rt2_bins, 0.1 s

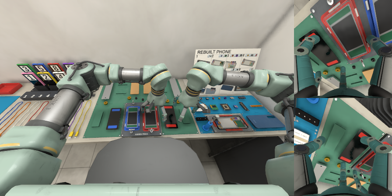R 405 -196 69, 0 0 -100, -3 100 0, 99, tips 0 -58 147, 50 29 146, -50 29 147. L 422 -51 55, 0 -1 -100, -4 100 -1, 128, tips 0 72 147, 62 -36 147, -62 -36 147. Base. Head 0 48. Camera 105 -2 517, 67 0 -75, 0 -100 0

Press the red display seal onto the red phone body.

0 128 128 128 128 128 128 77 128 128 128 128 128 128 128 128 128 133 127 127 128 127 128 24 128 128 128 128 128 128 128 128 128 128 128 128 128 128
